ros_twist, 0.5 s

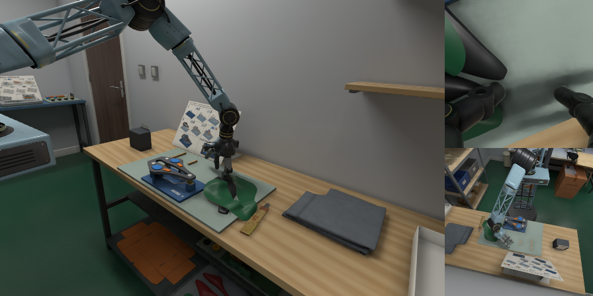R 761 -227 39, 6 11 -99, 55 83 13, 60, tips 0 -29 175, 30 124 157, 0 55 178, -30 125 157. Base. Camera -36 -726 514, 79 50 -36, 55 -84 4

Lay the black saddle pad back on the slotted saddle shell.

twist: {linear: {x: 0.013, y: -0.021, z: 0.000}, angular: {x: 0.01, y: 0.01, z: -0.05}}
gripper: {position: 0.061}
thumb: {thumb_x: 0.000, thumb_y: -0.007, thumb_z: 0.004}
index: {index_x: 0.000, index_y: 0.000, index_z: 0.000}
middle: {middle_x: 0.000, middle_y: 0.000, middle_z: 0.000}
ring: {ring_x: 0.000, ring_y: 0.000, ring_z: 0.000}
cmd_vel: {linear: {x: 0.000, y: 0.000}, angular: {z: 0.000}}
